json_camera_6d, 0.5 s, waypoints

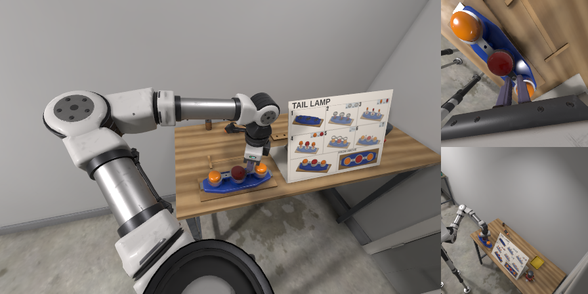R 103 64 554, -1 70 71, 25 -69 68, 12. Base. Camera 534, 0 -70 -71
{"arm": {"position": [0.103, 0.064, 0.554], "rotation": [-0.967, -0.186, 0.175, 0.255, -0.690, 0.678], "gripper": 0.012}, "base": [0.000, 0.000, 0.000]}

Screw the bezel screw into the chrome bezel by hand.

{"arm": {"position": [0.106, 0.077, 0.562], "rotation": [-0.966, -0.187, 0.177, 0.257, -0.690, 0.676], "gripper": 0.012}, "base": [0.000, 0.000, 0.000]}
